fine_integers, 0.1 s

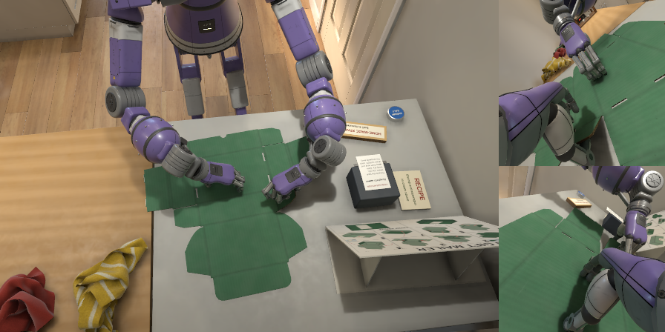R 498 -41 16, 1 1 -100, 12 99 1, 75, tips 16 -1 124, 21 91 125, 5 89 124, -12 93 122. L 579 123 27, 15 -10 -98, -12 99 -12, 30, tips 16 -16 107, 16 -78 108, 6 -44 75, -10 -40 66. Base. Camera 963 -50 1030, -45 9 -89, 21 98 -1
49776,-4067,1634,1815,31253,89,7541,1586,-50,12427,2091,9107,12508,466,8874,12444,-1244,9273,12165,57913,12348,2722,-1943,29832,-1620,3039,1582,-1558,10704,1619,-7810,10770,585,-4384,7461,-987,-4009,6647,0,0,0

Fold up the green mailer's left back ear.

49600,-4324,-57,1805,31349,-13,7302,1485,415,12473,2169,9097,12529,358,9171,12553,-1248,9277,12170,58063,9316,4908,-1943,29862,-1632,3028,1573,-1563,10697,1622,-7813,10766,586,-4385,7471,-985,-4009,6656,2,1,1
